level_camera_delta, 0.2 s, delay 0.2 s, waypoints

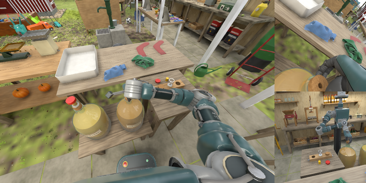R -62 484 336, -1 100 1, -27 -2 96, 38, tips 13 18 124, 24 70 125, 7 72 123, -10 43 56, -22 42 51. Base. Camera 599, 0 79 61, 100 0 0

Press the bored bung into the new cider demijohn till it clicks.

R502496500497500498486t508556472i497473491m498474490r500500500l500500500 B500501500
